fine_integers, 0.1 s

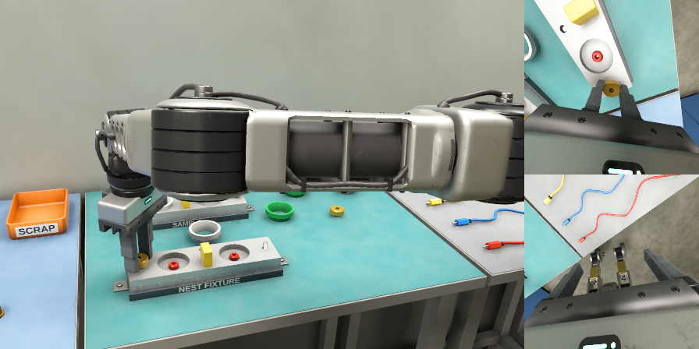R 388 -110 279, 0 0 -100, 0 -100 0, 110. L 202 652 52, 1 0 -100, -96 28 -1, 29. Base. Camera -422 438 491, 91 4 -41, 6 -100 4
38842,-10997,27907,-31413,4,-1,11000,20182,65229,5160,-18804,25072,-93,2875,0,0,0

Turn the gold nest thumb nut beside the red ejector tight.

38822,-11006,27888,-31414,7,-2,11000,20115,65219,5175,-12895,28581,-116,1715,-12,-4,1
